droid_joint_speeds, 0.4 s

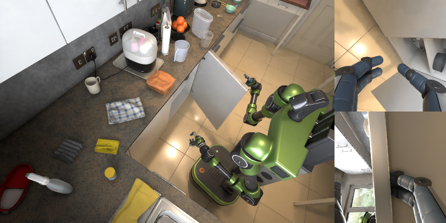R joints 67 11 93 140 -100 121, 392 -464 866, 61 79 6, 3 5 -100, 68, tips 0 -93 135, 12 -8 133, -12 -8 132. L joints -2 -41 134 67 -29 105, 389 130 651, 62 -25 -74, 61 -44 66, 25, tips 0 22 146, 12 -21 147, -12 -21 146. Torso joints 355. Base. Camera 234 749 1903, 31 -44 -84, -73 -68 9

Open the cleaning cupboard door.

[0.00, 0.00, 0.00, 0.00, -0.01, 0.00, 0.46, 0.000, 0.000, 0.000, 0.000, 0.000, 0.000, 0.000, 0.000, 0.000, 0.00, 0.00, 0.00, 0.00, 0.00, 0.00, 0.80, 0.000, 0.000, 0.000, 0.000, 0.000, 0.000, 0.000, 0.000, 0.000, 0.000, 0.000, 0.000, 0.000]
